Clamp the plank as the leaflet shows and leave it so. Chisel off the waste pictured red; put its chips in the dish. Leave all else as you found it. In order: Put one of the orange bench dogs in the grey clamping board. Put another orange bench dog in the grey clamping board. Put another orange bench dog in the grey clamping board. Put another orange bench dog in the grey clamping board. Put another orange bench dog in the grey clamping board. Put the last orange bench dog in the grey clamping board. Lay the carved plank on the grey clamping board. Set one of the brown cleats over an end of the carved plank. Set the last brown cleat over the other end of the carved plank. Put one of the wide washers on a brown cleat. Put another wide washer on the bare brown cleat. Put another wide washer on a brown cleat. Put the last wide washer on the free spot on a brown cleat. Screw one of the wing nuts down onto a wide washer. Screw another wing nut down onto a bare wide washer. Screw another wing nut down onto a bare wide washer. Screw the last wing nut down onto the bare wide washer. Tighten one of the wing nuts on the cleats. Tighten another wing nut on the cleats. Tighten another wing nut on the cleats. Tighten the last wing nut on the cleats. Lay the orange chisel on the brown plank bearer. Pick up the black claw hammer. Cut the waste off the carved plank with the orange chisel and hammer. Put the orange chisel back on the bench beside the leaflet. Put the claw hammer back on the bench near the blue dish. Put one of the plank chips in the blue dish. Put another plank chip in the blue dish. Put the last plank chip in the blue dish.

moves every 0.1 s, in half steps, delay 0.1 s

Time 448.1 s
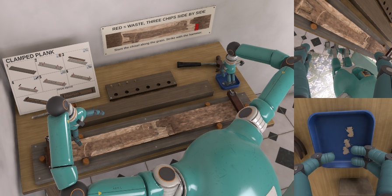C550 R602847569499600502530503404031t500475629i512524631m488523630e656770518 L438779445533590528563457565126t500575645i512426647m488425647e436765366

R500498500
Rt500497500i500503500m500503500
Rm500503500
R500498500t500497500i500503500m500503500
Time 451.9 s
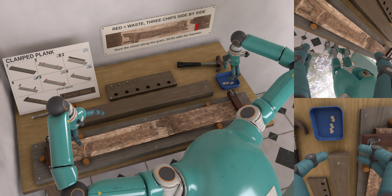C550 R600818555499600502530503405058t500462635i512537636m488537637e661763510 L438779445533590528563457565126t500575645i512426647m488425647e436765366

done
